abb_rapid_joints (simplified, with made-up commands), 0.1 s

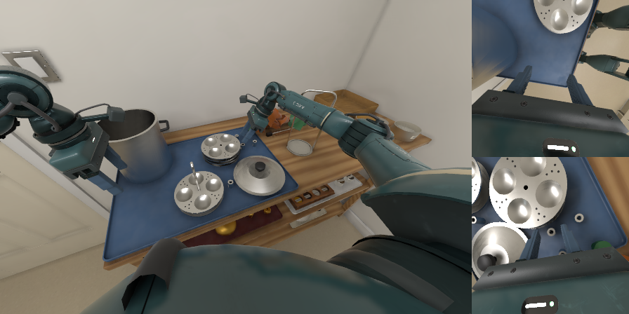R joints 67 44 -62 66 -84 78 -59, 589 -259 72, 12 48 -87, 97 -26 -1, 42. L joints 82 43 -68 109 -86 100 -25, 427 145 181, -1 -15 -99, -100 2 1, 70. Torso joints 409. Base. Camera 105 -30 480, 66 -26 -70, -37 -93 0
T_ROB_R: MoveAbsJ [67.0,43.7,-61.7,65.8,-84.3,78.4,-59.4], v10, fine, tool0;
T_ROB_R: g_MoveTo 41.6;
T_ROB_L: MoveAbsJ [81.9,42.8,-68.1,108.6,-86.2,100.0,-25.3], v10, fine, tool0;
T_ROB_L: g_MoveTo 69.8;
Set_torso [409.0];
Set_base [0.0,0.0,0.0];

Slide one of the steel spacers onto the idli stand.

T_ROB_R: MoveAbsJ [65.6,43.6,-61.6,65.2,-84.4,76.6,-60.4], v150, fine, tool0;
T_ROB_L: MoveAbsJ [83.0,43.5,-67.2,108.3,-84.7,101.4,-25.8], v100, fine, tool0;
Set_base [-0.1,0.0,0.0];
